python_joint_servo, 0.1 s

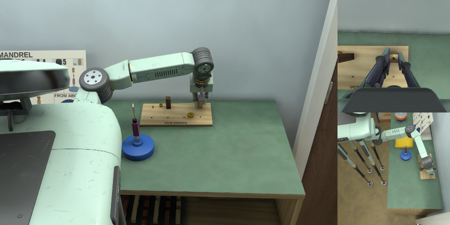R joints 8 108 89 79 94 90 100, 703 -446 49, 37 -4 -93, -11 -99 0, 18. Torso joints 608. Base. Camera -387 -277 830, 80 -3 -61, -7 -100 -4
arm.servo_j([0.135, 1.891, 1.561, 1.370, 1.636, 1.579, 1.751])
arm.gripper.move(0.018)
torso.move(0.608)
base.move(0.000, 0.000, 0.000)

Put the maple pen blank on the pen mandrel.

arm.servo_j([0.137, 1.903, 1.551, 1.359, 1.626, 1.590, 1.760])
arm.gripper.move(0.000)
